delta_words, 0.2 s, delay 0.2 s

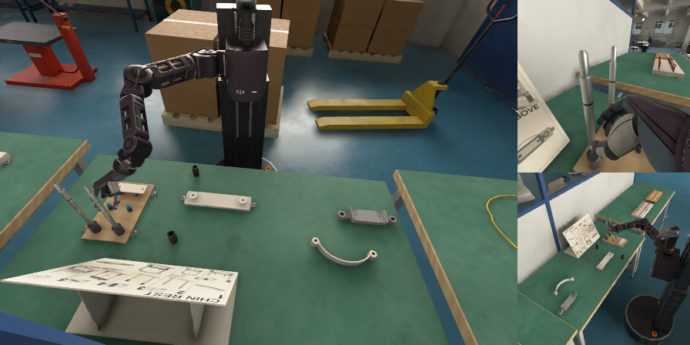R -425 610 403, 7 77 -64, -99 0 -11, 26, tips 13 20 105, 20 58 106, 5 58 105, -8 33 56, -18 33 50. Base. Camera 741, 4 73 68, 100 -6 0

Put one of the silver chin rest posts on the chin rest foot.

R right 2 down 13 near 18 tipaway 0 open 1t500500500i500500500m500500500r500500500l500500500
